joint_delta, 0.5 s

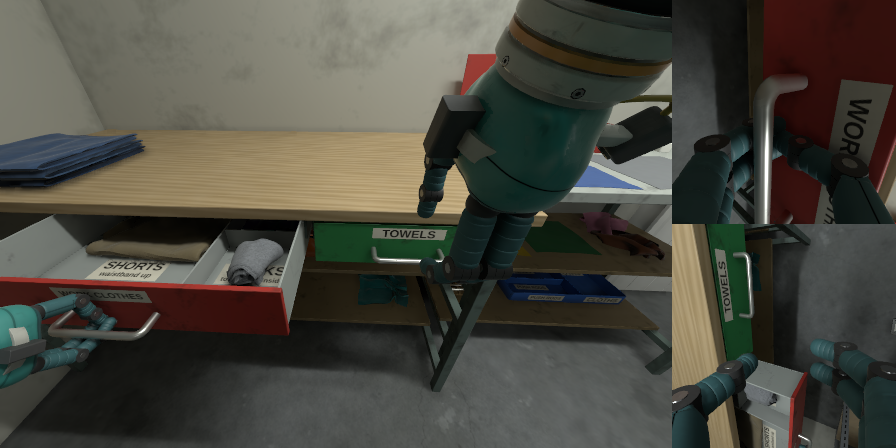R joints 118 49 -115 134 58 -59 -62, 388 -97 920, 42 3 -91, -91 -2 -42, 46, tips 0 -32 145, 12 31 146, -12 31 146. L joints 11 67 -45 106 -14 -32 -93, 436 378 719, 78 -4 -62, 62 -3 78, 0, tips 0 -2 141, 12 -7 146, -12 -7 146. Torso joints 480. Base. Head 0 33. Camera 196 0 1055, 84 0 -54, 0 -100 0

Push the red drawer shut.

R499499499497501502497501t500500500i500500500m500500500 L641462438382591529450500t500503502i500503500m500504499
